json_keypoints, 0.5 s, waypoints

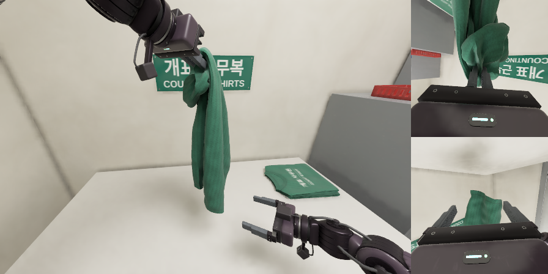R 489 -135 226, 49 84 -21, -86 50 0, 110. L 553 42 673, 79 -46 -41, 50 87 0, 8. Base. Head 3 24. Camera 147 4 650, 91 5 -41, 5 -100 0
{"right": {"points": [430.0, -236.8, 251.0, 545.2, -168.1, 225.8, 432.9, -102.7, 226.0]}, "left": {"points": [458.4, 96.2, 721.7, 560.5, 53.8, 673.0, 546.4, 29.3, 672.9]}, "base": [0.0, 0.0, 0.000], "head": [0.054, 0.418]}

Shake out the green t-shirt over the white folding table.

{"right": {"points": [435.8, -238.9, 252.1, 545.2, -163.0, 226.8, 433.0, -105.7, 227.3]}, "left": {"points": [462.0, 106.1, 725.3, 558.1, 52.1, 676.3, 543.5, 31.9, 676.1]}, "head": [0.052, 0.420]}
